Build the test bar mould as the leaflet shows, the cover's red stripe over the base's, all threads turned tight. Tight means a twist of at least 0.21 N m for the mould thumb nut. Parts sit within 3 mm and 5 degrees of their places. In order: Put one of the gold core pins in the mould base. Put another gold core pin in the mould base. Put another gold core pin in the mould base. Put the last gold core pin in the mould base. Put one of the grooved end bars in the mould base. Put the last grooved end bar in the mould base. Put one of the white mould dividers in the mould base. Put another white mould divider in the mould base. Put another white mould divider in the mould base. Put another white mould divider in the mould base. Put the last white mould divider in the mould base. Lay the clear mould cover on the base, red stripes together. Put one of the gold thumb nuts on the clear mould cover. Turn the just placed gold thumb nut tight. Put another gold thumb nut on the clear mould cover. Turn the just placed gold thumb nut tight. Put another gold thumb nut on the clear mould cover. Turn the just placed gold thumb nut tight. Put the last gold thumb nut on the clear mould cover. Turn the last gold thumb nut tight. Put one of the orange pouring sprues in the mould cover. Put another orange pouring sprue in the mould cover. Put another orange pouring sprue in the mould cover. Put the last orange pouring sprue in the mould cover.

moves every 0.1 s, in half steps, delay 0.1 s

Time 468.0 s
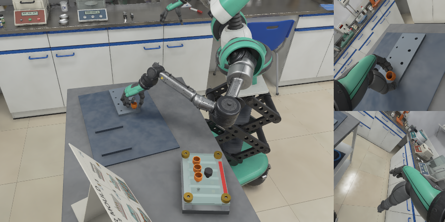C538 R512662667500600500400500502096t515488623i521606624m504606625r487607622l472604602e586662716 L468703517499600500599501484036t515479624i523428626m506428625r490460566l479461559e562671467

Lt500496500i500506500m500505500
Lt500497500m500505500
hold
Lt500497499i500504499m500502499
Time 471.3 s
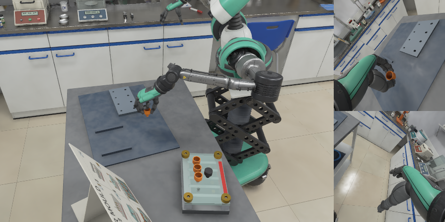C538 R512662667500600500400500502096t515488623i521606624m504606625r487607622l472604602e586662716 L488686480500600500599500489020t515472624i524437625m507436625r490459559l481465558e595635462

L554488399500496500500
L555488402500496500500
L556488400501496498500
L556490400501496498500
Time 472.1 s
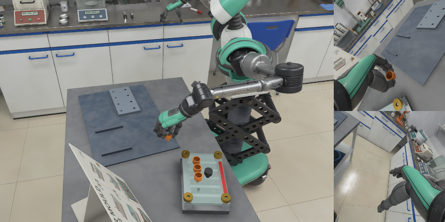C538 R512662667500600500400500502096t515488623i521606624m504606625r487607622l472604602e586663716 L510682440499600501600501494020t515471624i524437625m507436625r490459559l481465558e612633467

L556494400499496497500
L556496400
L556498400500496500500
L555500402500496500500
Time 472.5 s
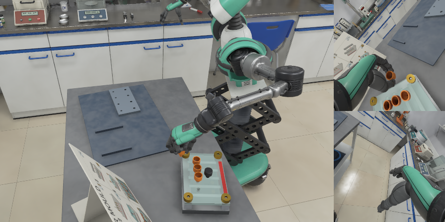C538 R512662667500600500400500502096t515488623i521606624m504606625r487607622l472604602e586663716 L521681419500600501600500496020t515471624i524437625m507436625r490459559l481465558e611636466

L555502402
L551508407498496499500
L541520424
L529530447
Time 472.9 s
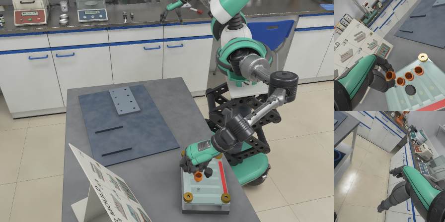C538 R512662667500600500400500502096t515488623i521606624m504606625r487607622l472604602e586663716 L531683401499600501600501499020t515472624i524437625m507436624r490459559l481465558e605641463

L515536474
L506534492
L500522500
hold
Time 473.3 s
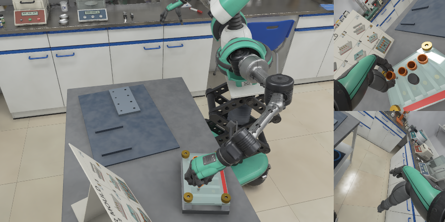C538 R512662667500600500400500502096t515488623i521606624m504606625r487607622l472604602e586663716 L533690398500600501600500499020t515472624i524437625m507436624r490459559l481465558e604643462

hold
hold
L500504500500498500500
L500506500502498501500
L499508502
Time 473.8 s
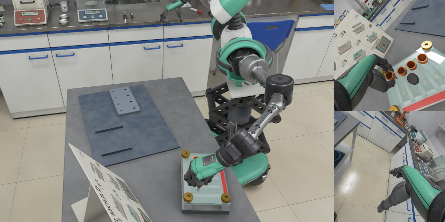C538 R512662667500600500400500502096t515488623i521606624m504606625r487607622l472604602e586662716 L533690398500600500600500500020t515472624i524437625m507436624r490459559l481465558e604643462

L499506502
L500508500
L501510498
L500512500
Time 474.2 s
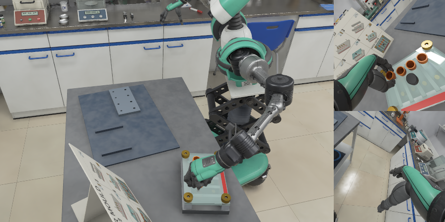C538 R512662667500600500400500502096t515488623i521606624m504606625r487607622l472604602e586662716 L533692398499600501600501500020t515472624i524437625m507436625r490459559l481465558e604643462

L500512500
hold
hold
hold
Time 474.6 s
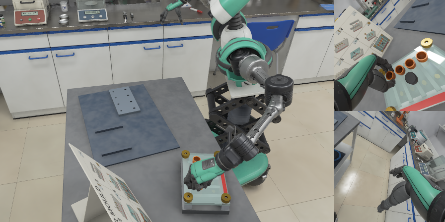C538 R512662667500600500400500502096t515488623i521606624m504606625r487607622l472604602e586662716 L533694398499600501600501500020t515472624i524437625m507436624r490459559l481465558e604644462

Lt501489497i499506498m500505498l500500501
Lt500496499i500502499m500502499l499500500
Lt500501500i500499500m500499500l501500500
Lt500501500i500499500m500499500l501500500
Lt500501500i500498500m500498500
Lt500502500i500498500m500498500
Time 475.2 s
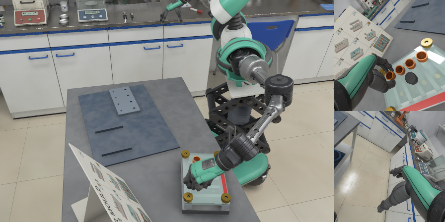C538 R512662667500600500400500502096t515488623i521606624m504606625r487607622l472604602e586662716 L533694398499600501600501500023t515474624i524436625m507435625r490459559l481465558e604644462

Lt500505500i500493500m500495500r500500501l500499500
Lm500495500r500501504
Li499496500r500501504l499498502
Lr500501504
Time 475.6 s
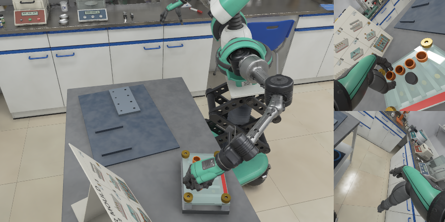C538 R512662667500600500400500502096t515488623i521606624m504606625r487607622l472604602e586662716 L533694398499600501600501500033t515478624i524429625m507429625r490460561l480464559e604644462

Lr500500503l500498501
Li500499500
Lr500500502l500499500
hold
hold
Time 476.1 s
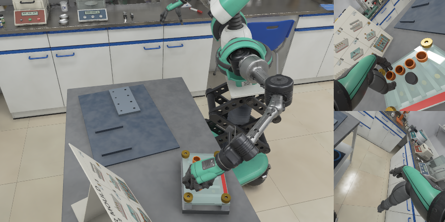C538 R512662667500600500400500502096t515488623i521606624m504606625r487607622l472604602e586662716 L533694398499600501600501500035t515479624i524428625m507429625r490460566l479462560e604644462

L500486500l500499499
L500470500
L500452500
L502440501
L503426499
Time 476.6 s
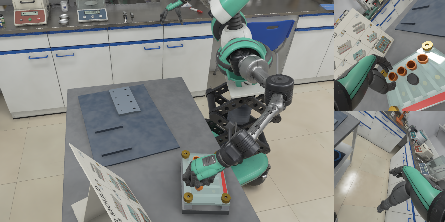C538 R512662667500600500400500502096t515488623i521606624m504606625r487607622l472604602e586662716 L533687397499600501600501500035t515479624i524428625m507429625r490460566l479461559e603642462

L505420498
L508426497
L511436494
L512450492
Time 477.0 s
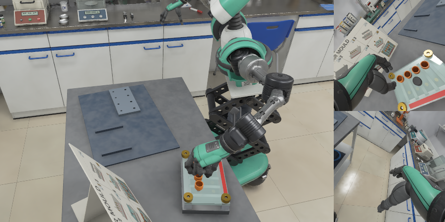C538 R512662667500600500400500502096t515488623i521606624m504606625r487607622l472604602e586662716 L534673397499600501600501500035t515479624i524428625m507429625r490460566l479461559e602640462

L512458492e482486501
L512464492
L512466492
L512470492
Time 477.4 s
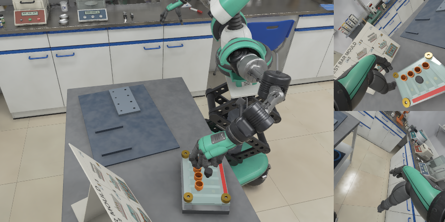C538 R512662667500600500400500502096t515488623i521606624m504606625r487607622l472604602e586663716 L536663395499600501600501500035t515479624i524428625m507429625r490460566l479461559e597637462

L511476494
L509484495
L506490496
hold
